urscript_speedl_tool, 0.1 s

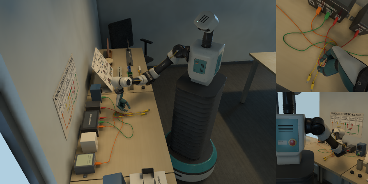R -93 979 1174, 71 68 -16, -70 71 -12, 7, tips 15 31 124, 16 62 125, 7 44 74, -10 40 66, -21 39 59. Base. Camera 1048, -1 58 82, 100 1 0

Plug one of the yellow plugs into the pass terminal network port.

speedl(in_tool([-0.006, -0.031, 0.035, 0.26, -0.22, -0.64]), a=5)
rq_move(237)
set_thumb([0.000, 0.000, 0.000])
set_index([0.000, 0.000, 0.000])
set_middle([0.000, 0.000, 0.000])
set_ring([0.000, 0.000, 0.000])
set_little([0.000, 0.000, 0.000])
set_base([0.000, 0.000, 0.00])
